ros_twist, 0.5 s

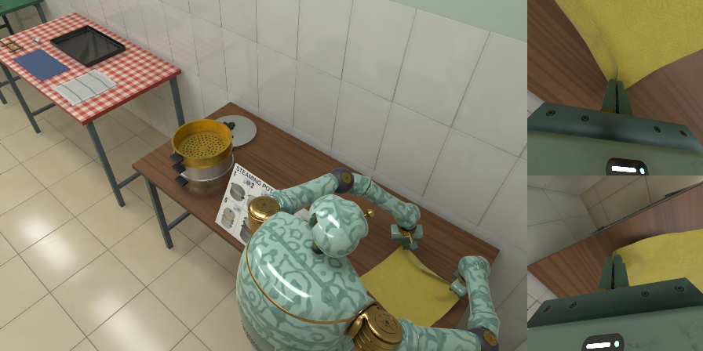R 594 -252 81, 18 0 -98, -98 0 -18, 2. L 592 -2 82, 17 -12 -98, -67 72 -20, 2. Base. Camera -405 -419 1462, 41 56 -72, 80 -59 -1

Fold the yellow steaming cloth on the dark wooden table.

right_twist: {linear: {x: -0.040, y: 0.003, z: 0.022}, angular: {x: 0.00, y: 0.17, z: -0.06}}
right_gripper: {position: 0.000}
left_twist: {linear: {x: -0.031, y: 0.000, z: 0.021}, angular: {x: 0.02, y: 0.15, z: -0.06}}
left_gripper: {position: 0.004}
cmd_vel: {linear: {x: 0.000, y: 0.000}, angular: {z: 0.000}}
